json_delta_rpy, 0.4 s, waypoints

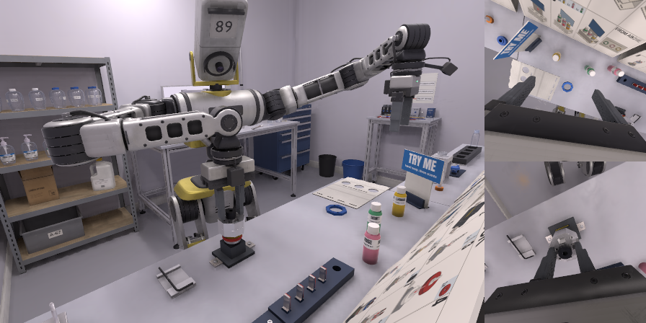R 367 -124 116, 0 0 -100, -1 100 0, 36. L 460 341 281, 0 0 -100, 34 -94 0, 110. Base. Camera 860 -354 394, -84 45 -28, 48 87 -4

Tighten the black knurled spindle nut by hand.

{"right": {"position": {"x": 0.1, "y": -0.2, "z": -0.1}, "rotation": {"roll": 0.0, "pitch": 0.0, "yaw": -1.4}, "grip": 0.00}, "base": {"forward": -0.2, "left": 0.0, "turn_left": 0.0}}
